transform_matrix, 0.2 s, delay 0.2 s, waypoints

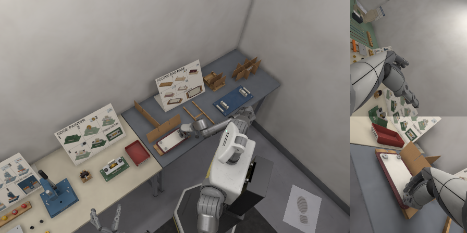R 394 -304 46, -1 1 -100, 99 12 0, 13, tips 16 34 134, 26 63 135, 7 64 136, -12 47 60. L 507 451 488, 56 -81 17, -82 -57 2, 104, tips 9 10 133, 25 -112 135, 7 -113 135, -11 -113 131. Base. Camera 146 596 1735, 19 -51 -84, -91 -41 4
right matrix: -0.119 0.993 -0.006 0.394 0.993 0.119 0.010 -0.304 0.011 -0.005 -1.000 0.046; gripper: 0.013; thumb: 0.016 0.034 0.134; index: 0.026 0.063 0.135; middle: 0.007 0.064 0.136; ring: -0.012 0.047 0.060
left matrix: -0.082 -0.821 0.565 0.507 0.154 -0.570 -0.807 0.451 0.985 0.020 0.174 0.488; gripper: 0.104; thumb: 0.009 0.010 0.133; index: 0.025 -0.112 0.135; middle: 0.007 -0.113 0.135; ring: -0.011 -0.113 0.131
base: 0.000 0.000 0.000

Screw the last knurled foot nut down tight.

right matrix: 0.731 0.682 0.005 0.395 0.682 -0.731 0.001 -0.302 0.004 0.003 -1.000 0.047; gripper: 0.000; thumb: 0.016 0.046 0.131; index: 0.024 0.057 0.134; middle: 0.006 0.059 0.133; ring: -0.011 0.046 0.060
left matrix: -0.083 -0.821 0.565 0.508 0.154 -0.571 -0.807 0.453 0.985 0.020 0.174 0.487
